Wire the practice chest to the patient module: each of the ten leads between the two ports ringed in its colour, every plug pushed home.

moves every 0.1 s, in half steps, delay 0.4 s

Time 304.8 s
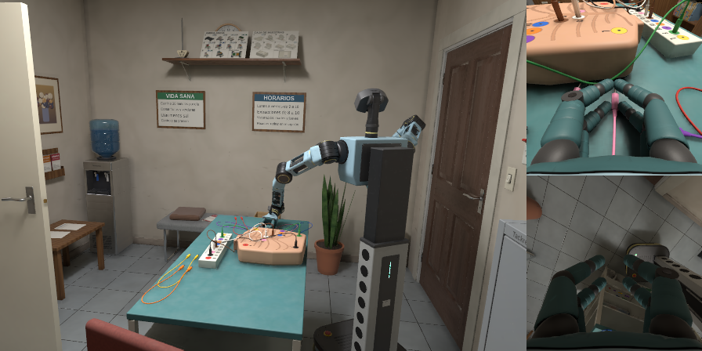C512 R684630783510599502537498407024t518480631i519520631m481520631r481480631e726522755 L508671695466542416407500538000t519506631i519492631m481489632r481513632e533587695

hold
hold
hold
hold
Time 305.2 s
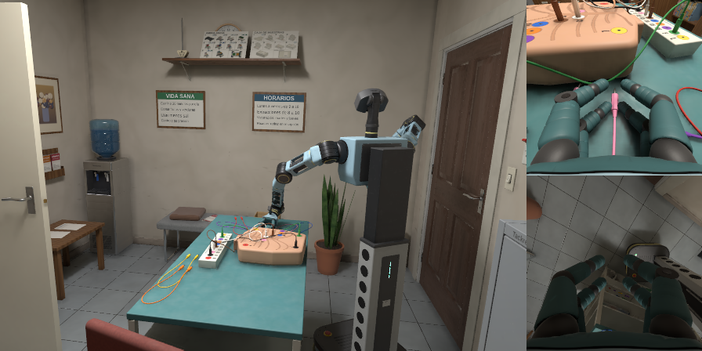C512 R684630783510599502537498407024t518480631i519520631m481520631r481480631e726522755 L508671695466542416407500538016t519516631i519484631m481490631r481512631e533587694

hold
L503482498
L503462498
L507434502502502499500
L510414507503506498500
L520390513507516492500
L525372516508526487500
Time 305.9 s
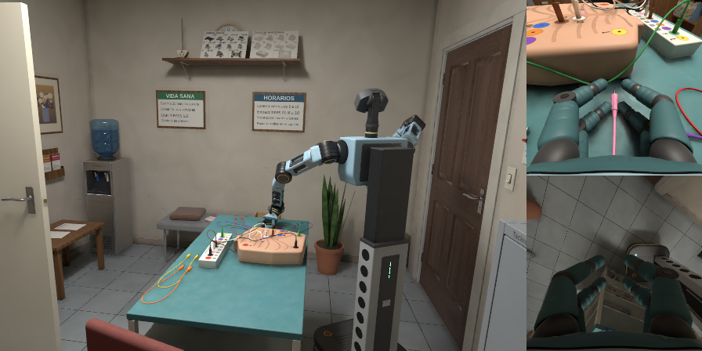C512 R684630783510599502537498407024t518480631i519520631m481520631r481480631e726522755 L508670695466542416407500538018t519517631i519483631m481489631r481512631e532587694

L531360522510534483500
L532356523511542482500e466416448
L534354525511546482500e473414448
Re498498501 L535354527511552482500e483406458
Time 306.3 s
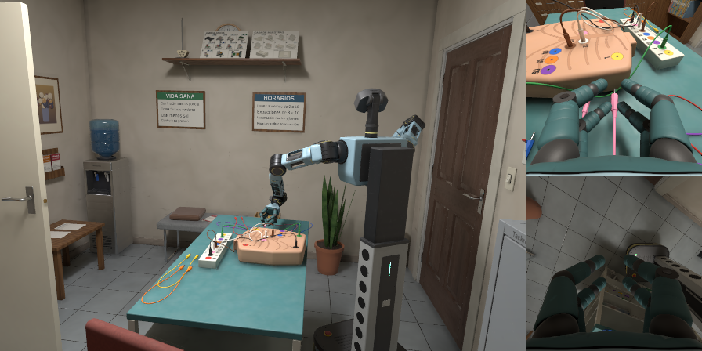C512 R684630783510599502537498407024t518480631i519520631m481520631r481480631e726522755 L510654697462546420410501544018t519517631i519483631m481489631r481512631e524576689

L535356527510556483500e493398463
L533356528511558484500e500398460
L530356527509560488500e505402454
L530356527507562490500e509418448
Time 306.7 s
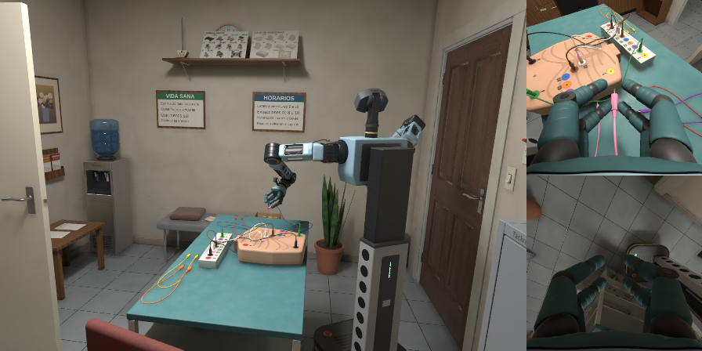C512 R684630783510599502537498407024t518480631i519520631m481520631r481480631e726522755 L515629702449557436425506566018t519517631i519483631m481489631r481512631e517560679

L529356528507564492500e513430443
L527356530506566495500e513444440
L524358532507566500500e513458440
L522358533507564502500e512472446
